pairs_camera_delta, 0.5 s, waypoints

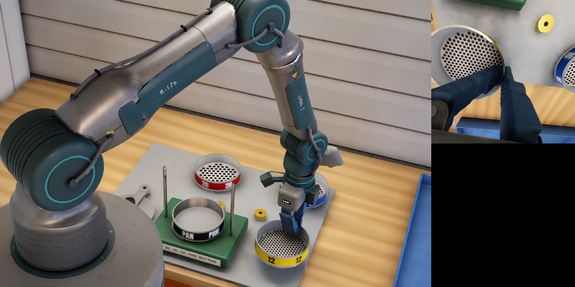R 178 194 1645, -2 80 60, 49 -51 71, 3. Base. Camera 1203, 2 -80 -60

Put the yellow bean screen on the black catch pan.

position x=-18 y=-103 z=-67 rotation rx=-0.2 ry=-0.1 rz=+0.2 grip=-3 | base forward=+0 left=+0 turn_left=+0.0
